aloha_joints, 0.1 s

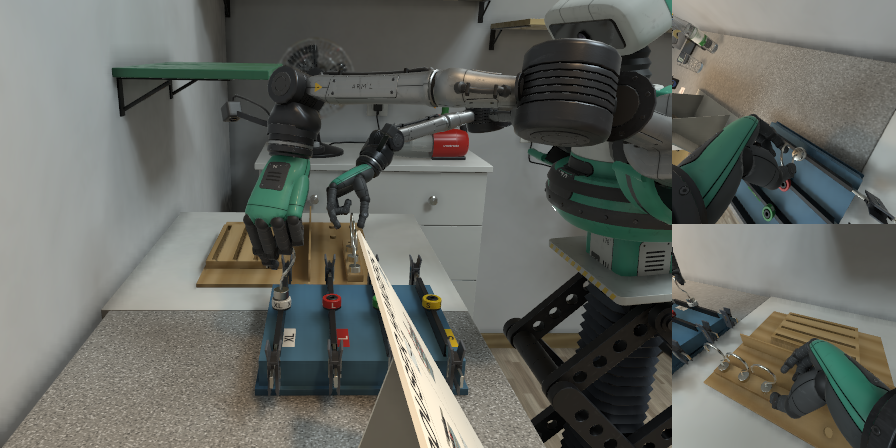R joints 75 80 -80 119 89 -34 40, 474 -189 74, -7 57 -82, 99 12 0, 20, tips 15 22 124, 15 71 125, 7 44 74, -10 40 66, -21 39 60. L joints 116 30 -112 70 94 -89 99, 596 193 147, -17 -30 -94, -43 -83 34, 8, tips 15 -30 124, 15 -64 125, 6 -44 74, -10 -40 66, -21 -39 59. Torso joints 273. Base. Camera 553 926 421, -4 -95 -30, -100 4 2
[2.032, 0.522, -1.954, 1.229, 1.645, -1.561, 1.734, 0.08, 0.015, -0.030, 0.124, 0.015, -0.064, 0.125, 0.006, -0.044, 0.074, -0.010, -0.040, 0.066, -0.021, -0.039, 0.059, 1.312, 1.399, -1.400, 2.070, 1.562, -0.590, 0.694, 0.21, 0.015, 0.022, 0.124, 0.015, 0.071, 0.125, 0.007, 0.044, 0.074, -0.010, 0.040, 0.066, -0.021, 0.039, 0.060, 0.273, 0.000, 0.000, 0.000]

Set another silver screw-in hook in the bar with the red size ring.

[2.016, 0.591, -1.904, 1.281, 1.614, -1.425, 1.193, 0.09, 0.015, -0.030, 0.125, 0.015, -0.064, 0.125, 0.006, -0.043, 0.074, -0.010, -0.040, 0.066, -0.021, -0.039, 0.059, 1.314, 1.400, -1.398, 2.071, 1.565, -0.592, 0.693, 0.20, 0.015, 0.023, 0.124, 0.015, 0.071, 0.125, 0.007, 0.044, 0.074, -0.010, 0.041, 0.066, -0.021, 0.039, 0.060, 0.272, 0.000, 0.000, 0.000]
